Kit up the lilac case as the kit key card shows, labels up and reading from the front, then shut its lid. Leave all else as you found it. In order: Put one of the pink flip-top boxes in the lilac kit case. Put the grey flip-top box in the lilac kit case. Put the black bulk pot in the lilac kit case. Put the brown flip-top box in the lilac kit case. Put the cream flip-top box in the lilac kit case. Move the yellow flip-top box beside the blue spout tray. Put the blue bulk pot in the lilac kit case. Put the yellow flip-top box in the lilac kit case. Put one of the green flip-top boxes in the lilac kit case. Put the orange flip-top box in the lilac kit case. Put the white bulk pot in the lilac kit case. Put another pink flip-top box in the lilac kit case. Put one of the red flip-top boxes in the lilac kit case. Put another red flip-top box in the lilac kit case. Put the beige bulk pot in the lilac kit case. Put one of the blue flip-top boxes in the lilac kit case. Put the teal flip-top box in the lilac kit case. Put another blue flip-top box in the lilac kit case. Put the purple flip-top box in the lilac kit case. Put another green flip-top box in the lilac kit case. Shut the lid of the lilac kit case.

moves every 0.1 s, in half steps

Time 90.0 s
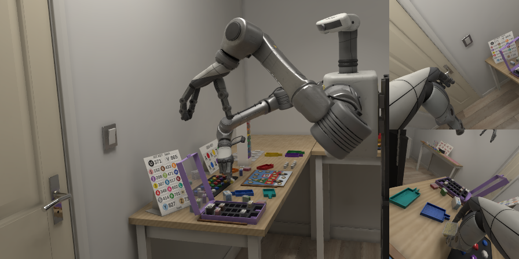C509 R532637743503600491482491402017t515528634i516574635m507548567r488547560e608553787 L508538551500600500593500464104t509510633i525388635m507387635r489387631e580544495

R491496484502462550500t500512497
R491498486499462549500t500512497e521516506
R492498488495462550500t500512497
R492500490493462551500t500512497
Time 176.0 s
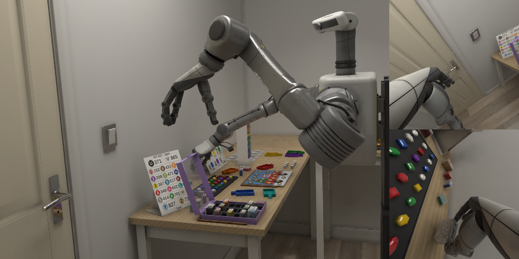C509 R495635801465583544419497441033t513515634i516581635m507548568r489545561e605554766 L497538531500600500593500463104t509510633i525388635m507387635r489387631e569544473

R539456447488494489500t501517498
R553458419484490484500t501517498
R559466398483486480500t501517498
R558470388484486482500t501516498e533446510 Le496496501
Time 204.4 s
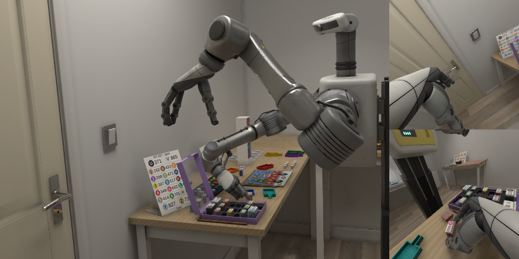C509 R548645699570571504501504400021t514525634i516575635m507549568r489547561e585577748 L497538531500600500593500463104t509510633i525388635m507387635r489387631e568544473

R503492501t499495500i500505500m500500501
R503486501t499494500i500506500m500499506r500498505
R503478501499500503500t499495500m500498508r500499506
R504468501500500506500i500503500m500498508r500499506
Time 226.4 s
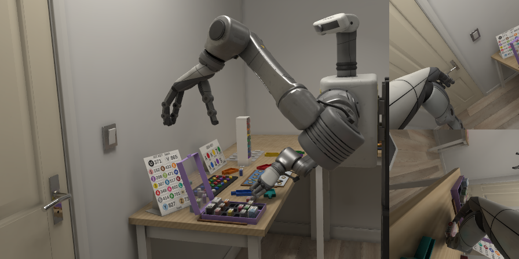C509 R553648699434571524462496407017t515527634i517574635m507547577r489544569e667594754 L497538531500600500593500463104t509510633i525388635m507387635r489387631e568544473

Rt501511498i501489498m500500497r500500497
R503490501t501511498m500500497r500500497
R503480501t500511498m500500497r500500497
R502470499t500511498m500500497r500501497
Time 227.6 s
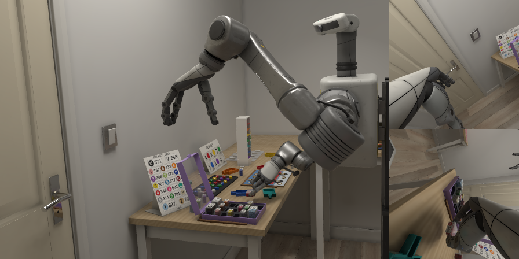C509 R553642699434571524462496408017t515528634i516574635m507548568r489546560e666590756 L497538531500600500593500463104t509510633i525388635m507387635r489387631e568544473

R494488506492510482500t501511497
R487482511487514468500t501511498
R482482514480520458500t501511498
R481482513476524451500t501511498
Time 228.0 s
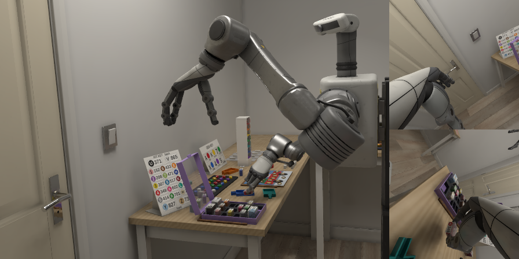C509 R550640701457587522450497414017t515528634i516574635m507548567r489546560e655583762 L497538531500600500593500463104t509510633i525388635m507387635r489387631e568544473

R483484512471526451500t501511497
R482484510469528451500t501511497
R484488509465528452500t501511497
R486490509464528455500t501511498e451466510
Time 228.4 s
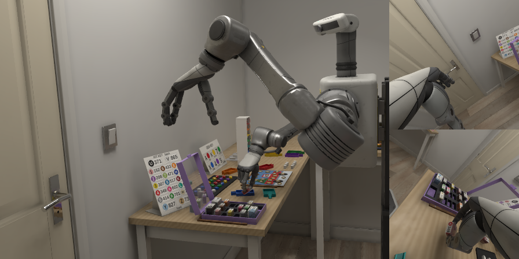C509 R548637703493600505432499426017t515528633i516574635m507548567r489546560e640572768 L497538531500600500593500463104t509510633i525388635m507387635r489387631e568544473

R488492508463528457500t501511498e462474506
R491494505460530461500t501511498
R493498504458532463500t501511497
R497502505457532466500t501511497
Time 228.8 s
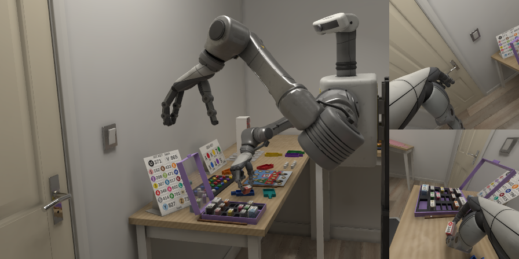C509 R547637702519595474417501444017t515528634i516574635m507548567r489546560e634568769 L497538531500600500593500463104t509510633i525388635m507387635r489387631e568544473

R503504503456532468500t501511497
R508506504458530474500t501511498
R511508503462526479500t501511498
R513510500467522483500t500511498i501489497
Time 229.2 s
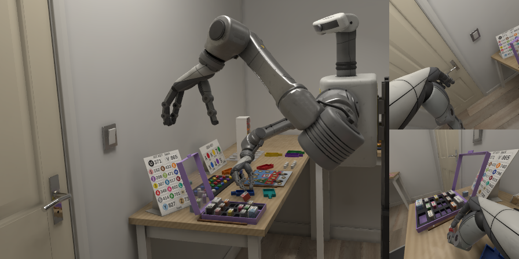C509 R548638702526578443408503462003t517537632i518564633m507548567r489546560e636570768 L497538531500600500593500463104t509510633i525388635m507387635r489387631e568544473

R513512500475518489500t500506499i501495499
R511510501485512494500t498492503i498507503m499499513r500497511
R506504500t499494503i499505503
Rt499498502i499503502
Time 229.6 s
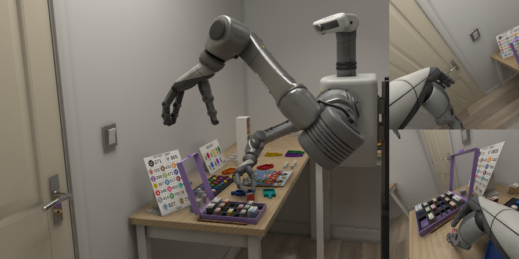C509 R549639701525571434405503468007t516534634i517568635m507547577r489543568e639573768 L497538531500600500593500463104t509510633i525388635m507387635r489387631e568544473

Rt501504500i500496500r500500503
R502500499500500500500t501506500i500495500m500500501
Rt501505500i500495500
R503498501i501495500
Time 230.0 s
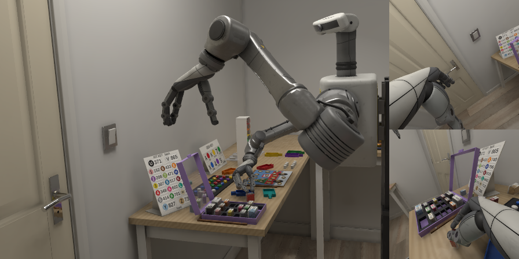C509 R549639701525571434405503468000t517540634i517562636m506547580r489543571e639573768 L497538531500600500593500463104t509510633i525388635m507387635r489387631e568544473

R503498501t501504500i501495500
Rt501504500i501495500
Ri500495500
R502496499506498500500t499495500i499505500
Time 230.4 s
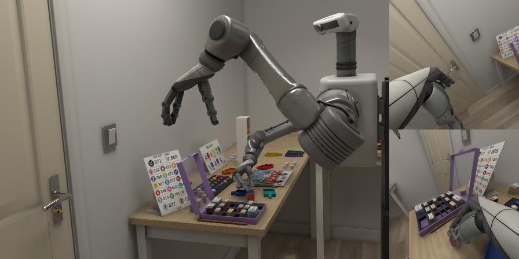C509 R549639701525571434405503468000t517543634i518558636m506547580r489543571e639573768 L497538531500600500593500463104t509510633i525388635m507387635r489387631e568544473

R501488496521496501500t498491500i498510500
R498482492535496505500t498488500i499513500
R494478489547494508500t498488500i499513500
R496480489552494512500t498489500i499512500
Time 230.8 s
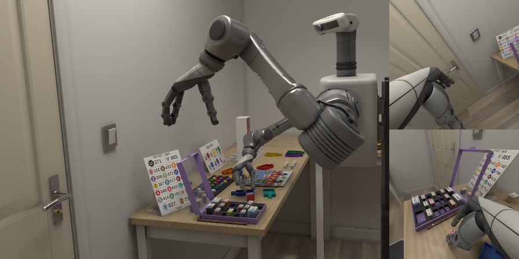C509 R548636701524587458406510466013t515530634i517571636m506547581r489543571e636566769 L497538531500600500593500463104t509510633i525388635m507387635r489387631e568544473

R496484487555494520500t498489500i499512500
R500488487550496526500t499491500i500509500
R508492491543498528500
R513498496534498527500
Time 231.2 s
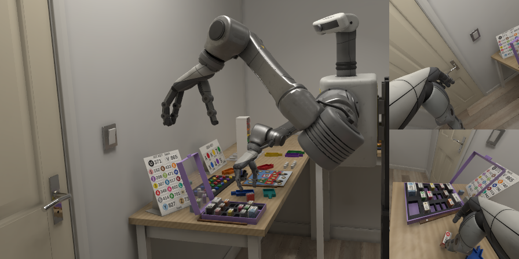C509 R548635700508599491406505466028t514520634i516582636m506547581r489543571e636571768 L497538531500600500593500463104t509510633i525388635m507387635r489387631e568544473

R516506499524498522500
R517510501513500515500
hold
hold
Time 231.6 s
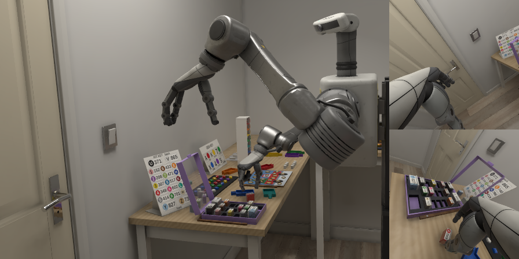C509 R550636700500600499406499466029t513520634i516582636m506547580r489543571e641577766 L497538531500600500593500463104t509510633i525388635m507387635r489387631e568544473

hold
hold
R503500501
R503502501
R503512503
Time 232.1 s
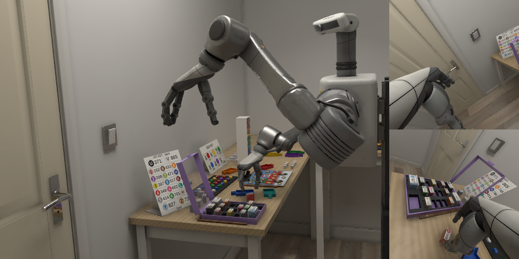C509 R550636700500600499406500466029t513520634i516582636m506547580r489543571e641577766 L497538531500600500593500463104t509510633i525388635m507387635r489387631e568544473

R504522505502502499500
R504526505
R505526503
R503522501
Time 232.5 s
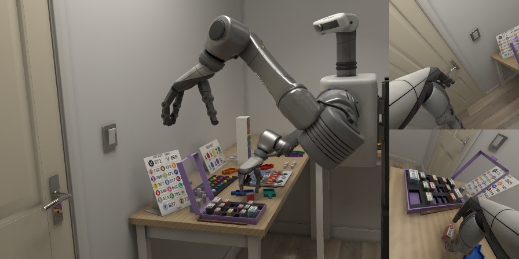C509 R550641701500600500406500467029t513520634i516582636m506547580r489543571e642581765 L497538531500600500593500463104t509510633i525388635m507387635r489387631e568544473

R502514499
R502506499
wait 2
Rt501504500i500498500
Rt501507500i500494500
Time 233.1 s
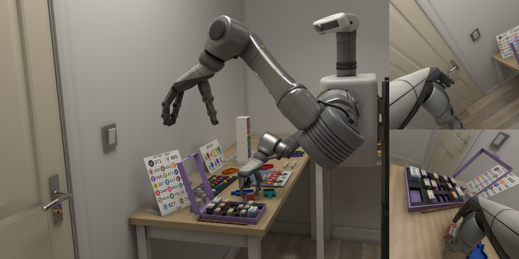C509 R550644701500600500406500467028t514520634i517582636m506547580r489543571e643582764 L497538531500600500593500463104t509510633i525388635m507387635r489387631e568544473

hold
Rt501505500i500494500
Ri500496499
Rt500507498i500492498m500500498r500500499
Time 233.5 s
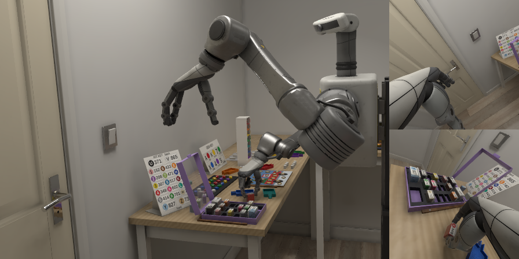C509 R550644701500600500406500467019t515526634i517576636m506547580r489543571e643582764 L497538531500600500593500463104t509510633i525388635m507387635r489387631e568544473

Rt501512497i501488497m500500496r500500497
Rt501513497i501487497
Rt501512497m500500497r500500497
R503492501t501512497m500500497r500500497
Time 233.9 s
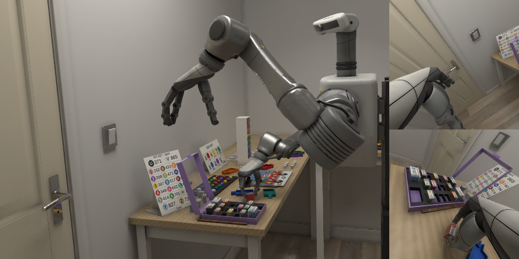C509 R550644701500600500406500467017t515528634i516574635m507547576r489543568e643582764 L497538531500600500593500463104t509510633i525388635m507387635r489387631e568544473

R503482501t501512497m500500497r500500497
R503470501t501512497m500500497r500500497
R502464499t501512497m500500497r500501497
R502474499t501512497m500500497r500501497
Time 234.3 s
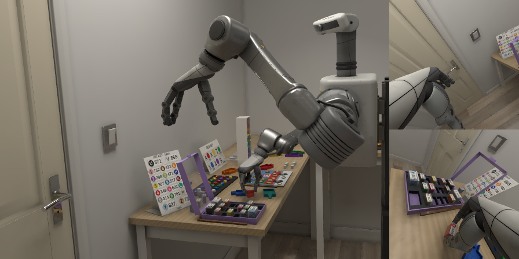C509 R550638701500600500406500467017t515528634i516574635m507547573r489544564e642579765 L497538531500600500593500463104t509510633i525388635m507387635r489387631e568544473

Rt500512497m500500497r500501497
Rt500512497m500500497r500501498
Rt500512497m500501498r500501498
R501498497498498501500t500512497m500501498r500501499
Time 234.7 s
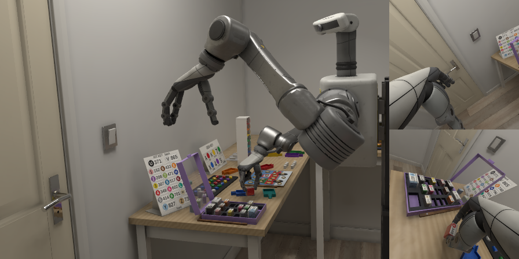C509 R550637701500600500406500467017t515528634i516574635m507548569r489545561e642578766 L497538531500600500593500463104t509510633i525388635m507387635r489387631e568544473

R491490480496488501500t500512497m500501499r500502499
R481480456496476501500t500512497
R467474426496464501500t500512497
R459472406498456501500t500512497
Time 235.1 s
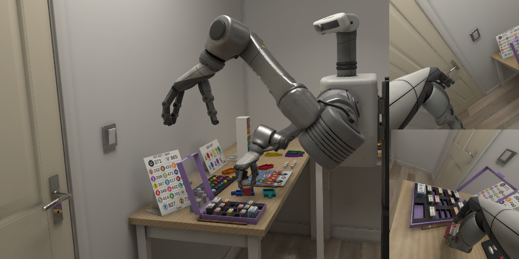C509 R545634689500600498414499449017t515528634i516574635m507548568r489547560e633578765 L497538531500600500593500463104t509510633i525388635m507387635r489387631e568544473

R457472394504450501500t500512497
R459474387511450501500t500512497
R462478384516450503500t499512497
R466484385521452506500t499512497
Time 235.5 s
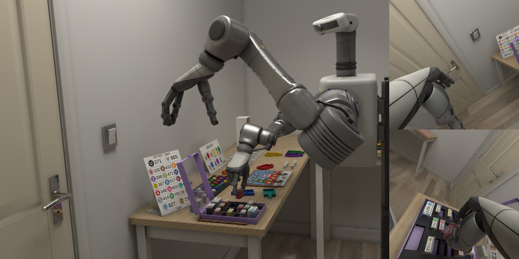C509 R536629665498600507439504421017t515528634i516574635m507548568r489547560e603579758 L497538531500600500593500463104t509510633i525388635m507387635r489387631e568544473

R478490394522458510500t499512497
R487498409522466510500t499512497
R496512436515476508500t499512497
R500522462511484507500t499512497
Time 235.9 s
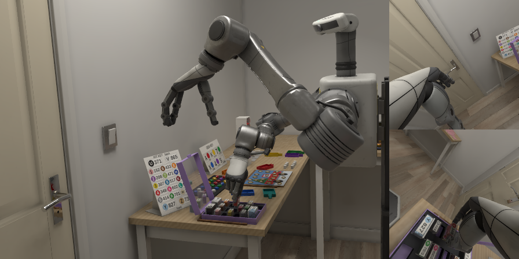C509 R532630649489597520458514410017t515528634i516574635m507548568r489547560e581579744 L497539531500600500593500463104t509510633i525388635m507387635r489387631e568544473

R503518484t499512497
Rt499512497
R503500501498500501500t499512497
Rt499512497
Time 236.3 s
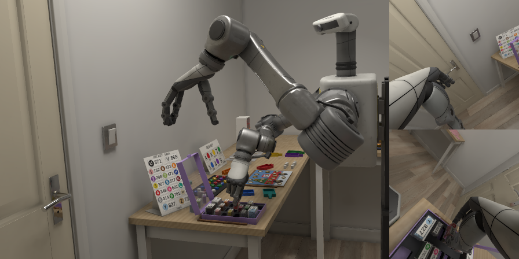C509 R532632647488597521459514410017t515528634i516574635m507548568r489547560e580581741 L497538531500600500593500463104t509510633i525388635m507387635r489387631e568544473

R503500501t499512497i502488497
R503510503t499512497
R503520503t498512497
R503524503t499512497
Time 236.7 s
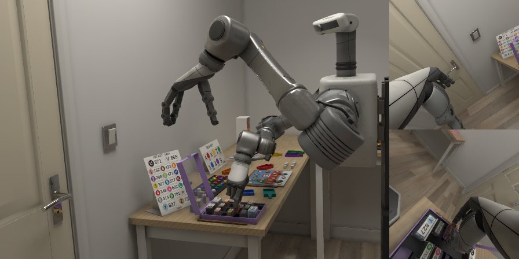C509 R532635648488597521459514410017t515528634i517574635m507548568r489547560e581583741 L497538531500600500593500463104t509510633i525388635m507387635r489387631e568544473

R503522501t499512497
R503518501t499512497
R501514502t499512497
R503508501t498512497
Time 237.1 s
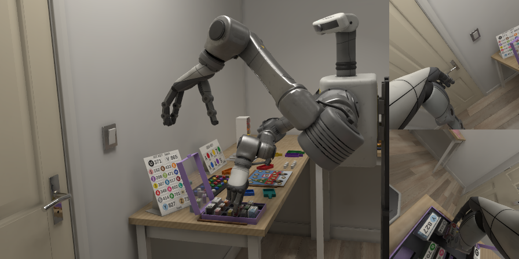C509 R532639648488597521459514410017t515528634i517574635m507548568r489547560e582585741 L497538531500600500593500463104t509510633i525388635m507387635r489387631e568544473

R504504499t498512497
R505502496t498512497
R506502494t498512497
R505502496497500499500t498512497
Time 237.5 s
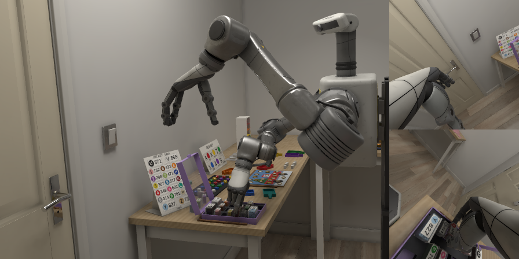C509 R533640647488597521459514410017t515528634i517574635m507548568r489547560e582586740 L497538531500600500593500463104t509510633i525388635m507387635r489387631e568544473

R501502502492500496500t498512497
R496506508484500490500t498513497
R496510512479500486500t498513497
R494510515477500487500t498513497
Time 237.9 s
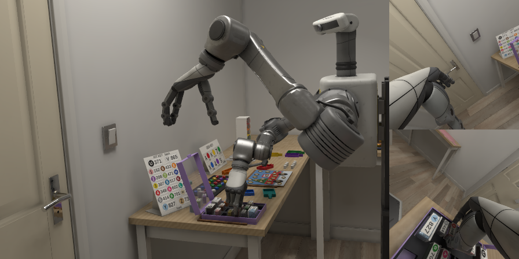C509 R532642648495599509460506409018t515527634i517573635m507548568r489547560e585586743 L497538531500600500593500463104t509510633i525388635m507387635r489387631e568544473

R494510515477500489500t498513497
R497506509485500492500t498513497
Rt498513497
R503498501t498513497
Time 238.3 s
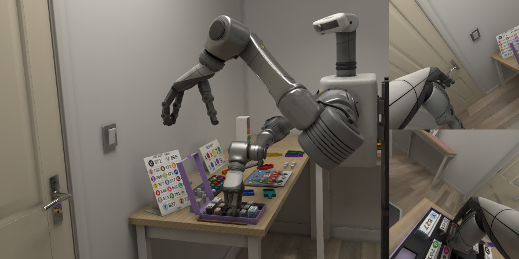C509 R531643649500600500460500408017t515527634i517573635m507548568r489547560e587584746 L497538531500600500593500463104t509510633i525388635m507387635r489387631e568544473

Rt498513497
Rt498510498i501491498
Rt499504499i500497499
R503496501t500499500i500501500
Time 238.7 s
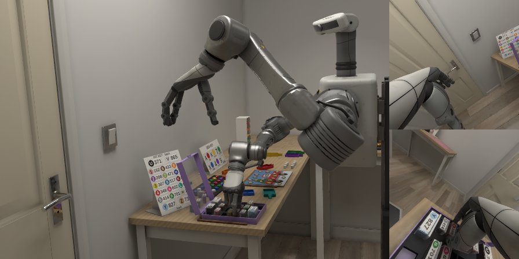C509 R531643649500600500460500408018t515527634i516574635m507548568r489547560e587584746 L497538531500600500593500463104t509510633i525388635m507387635r489387631e568544473

hold
Rt500499500
Rt500499500i500501500
R503496501t500498500
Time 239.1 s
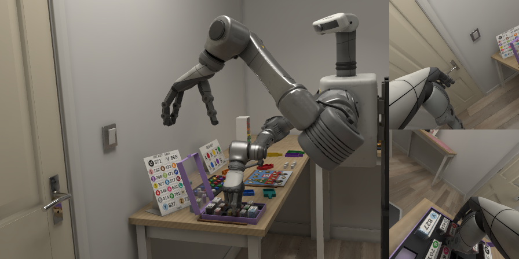C509 R531643649500600500460500408021t514525634i516576635m507548568r489547560e587584746 L497538531500600500593500463104t509510633i525388635m507387635r489387631e568544473

R503490501i500501500
R503482501
R503470501m500500502r500499502e489476506
R503456503t500499500i500501500m500499506r500498505
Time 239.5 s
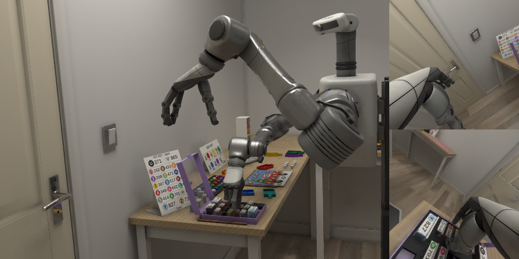C509 R531638649500600500460500408022t514524634i516576635m507548569r489546561e587582747 L497538531500600500593500463104t509510633i525388635m507387635r489387631e568544473

R506436523491500497500i500502500m500500506r500499506
R507420548479500494500m500500507r500499506
R510414577472500492500m500500506r500499505
R515422596467502490500m500499505r500498504
